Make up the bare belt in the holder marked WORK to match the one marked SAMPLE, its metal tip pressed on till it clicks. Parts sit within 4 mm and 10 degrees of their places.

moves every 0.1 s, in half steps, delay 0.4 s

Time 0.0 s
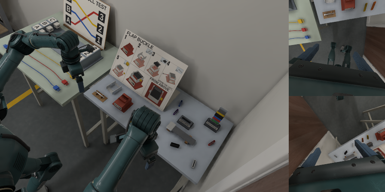C553 R513677317501600500450500587110e473656264 L445685398500600500550500413110e385663429

hold
R500494500 L500494500
R500482500e500482500 L500482500e500482500
R500464500e500464500 L500464500e500464500
R500450500e499452501 L500450500e501452499
R500446500e497452506 L500446500e501452496
R500452500e500456503 L500452500e501456499
R500458500e500458500 L500458500e500458500
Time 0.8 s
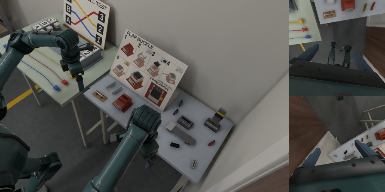C553 R513674317501600500450500587110e473655264 L445683398500600500550500413110e385662428

R500466500e501460496 L500466500e497460503
R500478500e503470492 L500478500e497470506
hold
hold
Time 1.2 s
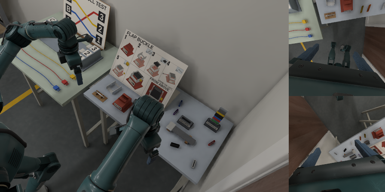C553 R513663317501600500450500587110e473645265 L445672398500600500550500413110e386652428

hold
hold
hold
B502499503
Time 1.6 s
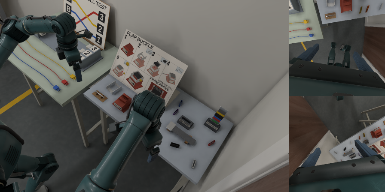C553 R513660317501600500451500587110e473639263 L445668398500600500550500413110e385646429

B506497512
B512495524
B519493536
L501502501 B526491546
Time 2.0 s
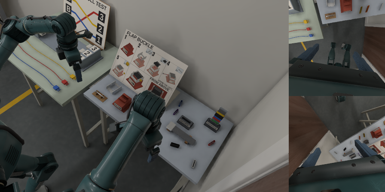C553 R513659318501600500450500587110e474639264 L445668398500600500550500414110e385646429

B531488556
B535487565
B539486572
B541486576
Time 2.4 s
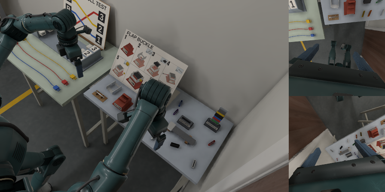C553 R518659330501600500444500583110e481639271 L445668404500600500557500418110e383646430

B543485580
B544485581
B544485581
B542486578
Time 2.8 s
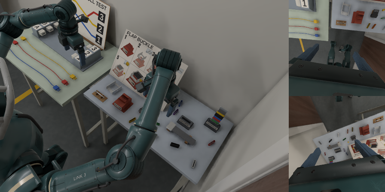C553 R529659366501600500427500568110e507639303 L440668423500600500574500432110e374646435

B539486573
B536487567
B532488559
B527490550
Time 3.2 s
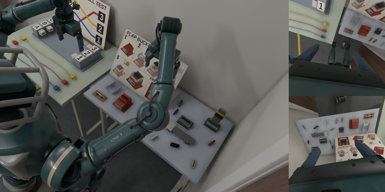C553 R531660407500600500413500549110e524639340 L432669441500600500587500451110e364646437

B521492539
B515494528
B508497516
hold
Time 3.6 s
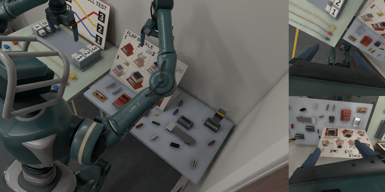C553 R526660437500600500406500533110e531639370 L422669453500600500595500467110e356646437

hold
hold
hold
hold
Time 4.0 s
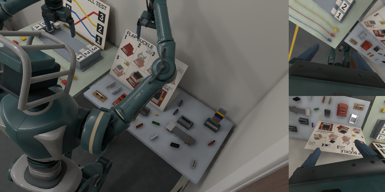C553 R523660446500600500404500528110e532639379 L419669457500600500596500473110e354646437

hold
R506508492501506501500e510498485
R514520480501516501494e524498468
R530538462501528504500e546512447
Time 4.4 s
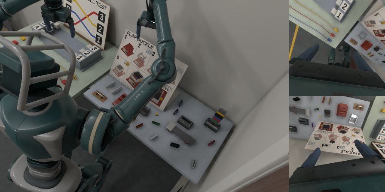C553 R523659446500600501404500528110e532639379 L418668456500600500596500473110e354646437

R540554447503540506491e561528431
R550568434503550509500e570544414
R554574427504556510495e567552409
R559578423503558511500e560560401
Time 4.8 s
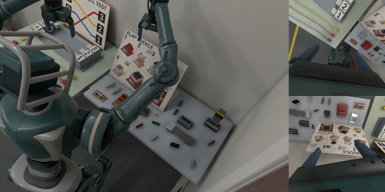C553 R525662443500600501406499535104e534639376 L418668456500600500596500473110e354646437

R559578423501558510494
R559578423500558511500
R557578424498558513495
R559580423498560513500
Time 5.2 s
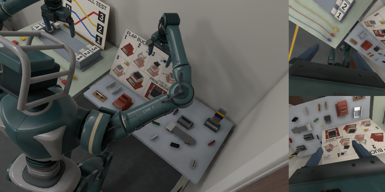C553 R537679427494600506429492570094e551650354 L418668456500600500596500473110e354646437

R559580423498558513494
R557580421497558514500
R557578424494556514495
R559578423494558514500
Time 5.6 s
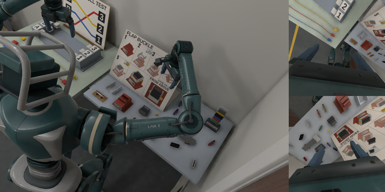C553 R549696411488599510466487593082e557666335 L418668456500600500596500473110e354646437

R559578423494558514494
R556578423494556514500e474566436
R557578424493556516496e472560446
R553570431493550516500
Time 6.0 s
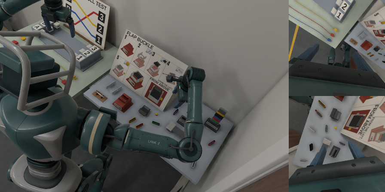C553 R562713395483598514509488599071e556682317 L418668456500600500596500473110e354646437

R546562438494544514500
R533544456496532510500
R521528473496520504500
R510514487499510501500
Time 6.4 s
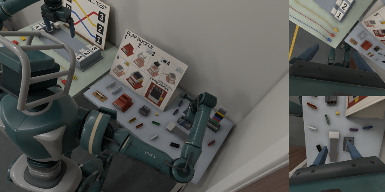C553 R572727381478596517544494589061e552692308 L418668456500600500596500473110e354646437

hold
R500500500500500500500
hold
R499502501
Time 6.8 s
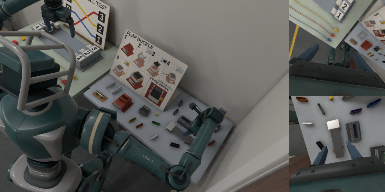C553 R579736373476595519562500578061e548697302 L418668457500600500596500473110e354646437

R494514503
R490532507
R483556511e496510496
R480570514e496510496
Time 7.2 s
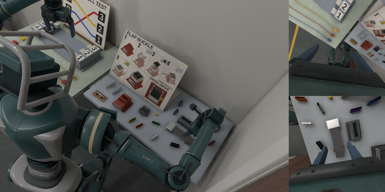C553 R579736373476595519563500578061e548697302 L418668456500600500596500473110e354646437

R482562513e499504499
R487544510e501496501
R493522504e501496501
hold
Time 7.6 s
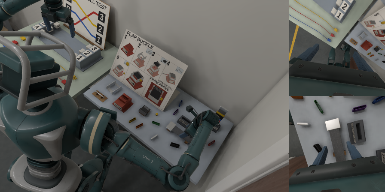C553 R576745375476595519562500578061e548697301 L418668456500600500596500473110e354646437

hold
R500498500500500500460
R500500500500500500460
R501502501500500500460
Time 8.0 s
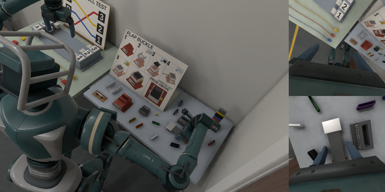C553 R574753376475595519562500578061e548697301 L418668456500600500596500473110e354646437

R500502500500500500460
R500500500500500500460
hold
hold
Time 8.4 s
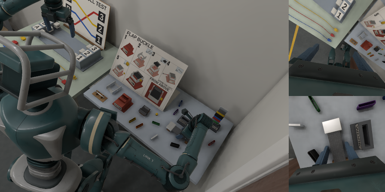C553 R574753376475595519562500578041e548697301 L418668456500600500596500473110e354646437

hold
R500482500
R501462501501498499500
R507436507504496496500
R518420516507490490500e507494510
R535434533517478477500e507498513
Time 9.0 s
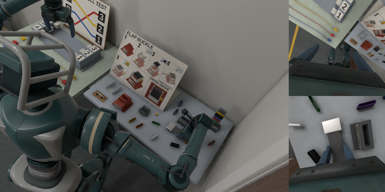C553 R574753376475595519562500578037e548697301 L418668456500600500596500473110e354646437

R546462544526466463500
R538478536529460455500
R521480524529458449500
R507480513527458448500
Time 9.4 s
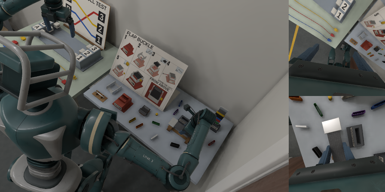C553 R576739378480595522558493581037e549696303 L418668456500600500596500473110e354646437

R499478507523460446500e462544462
R494476503519462445500e458544460
R490474501516464445500e455538460
R489474500513466442500e454532461
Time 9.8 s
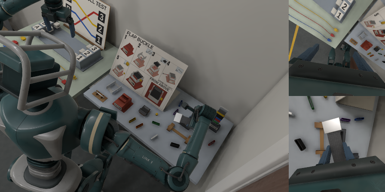C553 R583734385499593536530465589037e547698300 L419668457500600500596500473110e354646437

R490476501512466441500e451532464
R490474501510468439500e449530466
R489472500507472439500e448526467
R487472498505476436500e451508461
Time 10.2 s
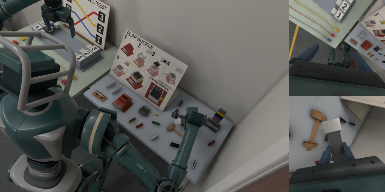C553 R582729386523582553487449585037e538707292 L418668456500600500596500473110e354646437

R489472500503478435500e458478454
R490472499500480435500e464460454
R489474500499482436500e466474466
R493486507498488452500
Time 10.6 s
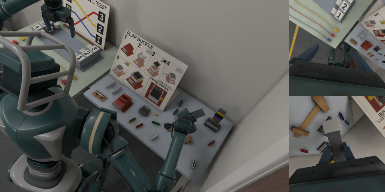C553 R580724386542563565448458574037e528713284 L418668456500600500596500473110e354646437

R503498511499494470500
R507502510500498486500
R503502503
hold
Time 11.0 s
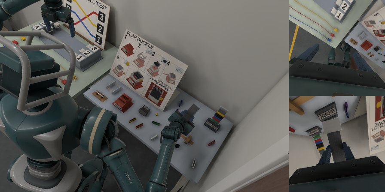C553 R577718386556539573424489564037e520708276 L418668456500600500596500473110e354646437

hold
hold
hold
R510504513
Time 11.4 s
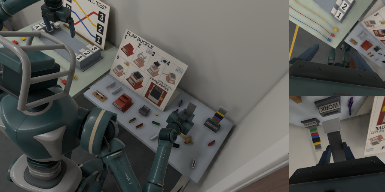C553 R578718387559531574422500563037e519711276 L418668456500600500596500473110e354646437

R521512527
R532520538
R534526540
R522530528500502500500e518524530
R510532513e498526516
R501528501e491520506
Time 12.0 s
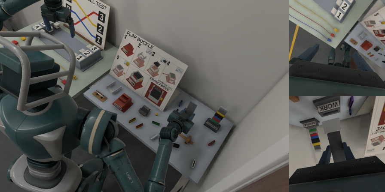C553 R580719390559531574422500563037e522712279 L418668456500600500596500473110e354646437

R499524499
R497522500
R500522500
R500524500
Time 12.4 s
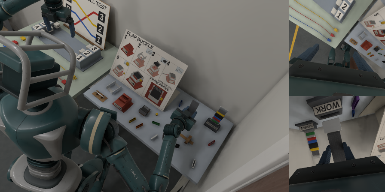C553 R585726396560531574423500563037e526717285 L418668456500600500596500473110e354646437

R500520500500500500516
R499512499
hold
hold
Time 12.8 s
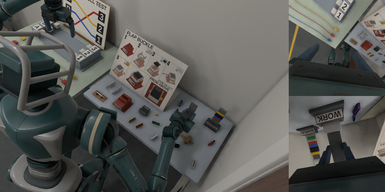C553 R585730396560531574423500563037e524719285 L418668456500600500596500473110e354646437

hold
hold
hold
hold
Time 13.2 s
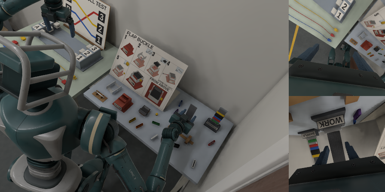C553 R584732396560531574423500563053e523720285 L418668456500600500596500473110e354646437

R493492490
R482482479499500501500
R462472462491500506500
R447468454482500510500e486440455
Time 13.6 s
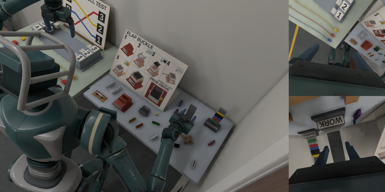C553 R584732396560531574423500563053e524720285 L418668456500600500596500473110e354646437

R444488471463498517500e524422476
R449514494449496525503e569416516
R452528508440494531500e593420546
R450530510439494532500e594436567
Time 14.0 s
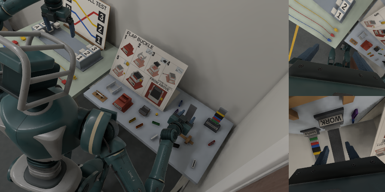C553 R581729392560534573423500563053e521715281 L419668456500600500596500473110e354646437

R449528508439492532500e590446583
R448526507439492532500e583454592
R448524504440490534500
R448520504442490535500
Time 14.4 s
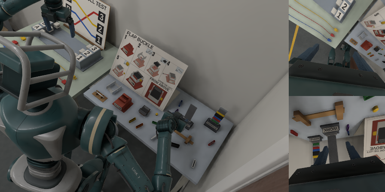C553 R568731388548569555420509559056e537696285 L419668456500600500596500473110e354646437

R448520504443490536503
R448518504443490536500
R448516504445490538500
R450514504450490538500
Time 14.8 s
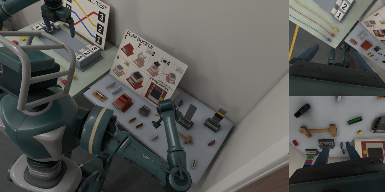C553 R557736389526594521413513548056e552686306 L418668456500600500596500473110e354646437

R462510501462492529500
R475506500474496520500
R487502501487498510500
R496500501496500504500
